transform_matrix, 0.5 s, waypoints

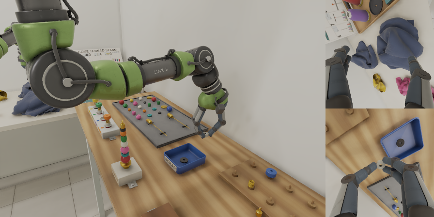R 417 -445 88, -5 7 -100, -52 85 8, 10, tips 0 -14 144, 12 14 146, -12 13 146. L 520 466 149, 49 27 -83, -80 -25 -55, 126, tips 0 75 145, 12 -74 147, -12 -74 147. Base. Camera -157 -542 419, 84 37 -40, 41 -91 1
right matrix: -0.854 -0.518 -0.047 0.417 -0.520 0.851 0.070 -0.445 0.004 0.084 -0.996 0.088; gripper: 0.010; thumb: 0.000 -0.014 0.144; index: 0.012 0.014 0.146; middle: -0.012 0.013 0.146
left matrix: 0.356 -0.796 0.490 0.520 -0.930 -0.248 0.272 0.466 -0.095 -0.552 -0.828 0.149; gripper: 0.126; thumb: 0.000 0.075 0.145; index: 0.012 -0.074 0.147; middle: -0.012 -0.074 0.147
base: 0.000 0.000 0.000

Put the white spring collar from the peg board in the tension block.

right matrix: -0.717 -0.695 -0.061 0.429 -0.697 0.714 0.067 -0.231 -0.003 0.091 -0.996 0.102; gripper: 0.000; thumb: 0.000 -0.006 0.141; index: 0.012 0.007 0.144; middle: -0.012 0.007 0.143
left matrix: 0.355 -0.796 0.490 0.520 -0.930 -0.248 0.271 0.466 -0.093 -0.552 -0.828 0.149
